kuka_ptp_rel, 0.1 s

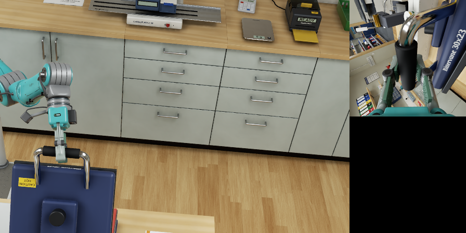R joints 48 83 52 -23 -85 -62, 851 -748 1352, 18 -78 -59, 0 60 -80, 26. Camera 1097 -1843 2456, 4 76 -64, 100 3 9

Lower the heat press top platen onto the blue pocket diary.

PTP_REL {A1 -1.17, A2 -4.10, A3 6.52, A4 -1.94, A5 0.20, A6 -0.67}
GRIP(15.6)
